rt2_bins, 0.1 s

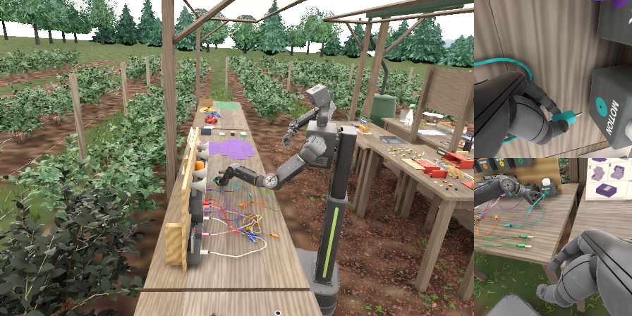R 271 -374 1021, -37 66 -66, 93 33 -18, 11, tips 12 22 105, 13 56 105, 5 37 62, -8 33 56, -17 33 50. L 684 64 853, 84 -51 -20, 15 -13 98, 1, tips 16 -29 104, 14 -49 105, 6 -37 53, -9 -36 47, -18 -35 42. Base. Camera 78 1874 1739, 24 -91 -35, -96 -27 5

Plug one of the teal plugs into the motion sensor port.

0 128 128 128 128 128 128 219 128 128 128 128 128 128 128 128 128 128 128 128 128 128 128 130 129 129 129 128 128 254 127 128 128 128 128 128 128 128 128 128 128 128 128 128 128 128 128 128
